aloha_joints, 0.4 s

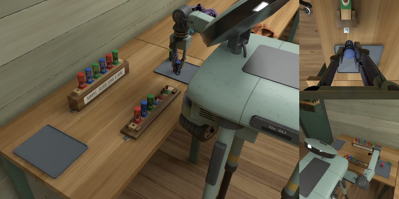R joints 109 108 -73 106 -68 100 -88, 501 -357 127, 0 -1 -100, 100 0 0, 25. Torso joints 554. Base. Camera -26 730 882, 41 -65 -63, -84 -54 1
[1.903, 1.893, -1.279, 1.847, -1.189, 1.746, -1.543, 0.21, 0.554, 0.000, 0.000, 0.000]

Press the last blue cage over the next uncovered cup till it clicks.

[1.910, 1.914, -1.225, 1.951, -1.120, 1.743, -1.426, 0.13, 0.554, 0.000, 0.000, 0.000]
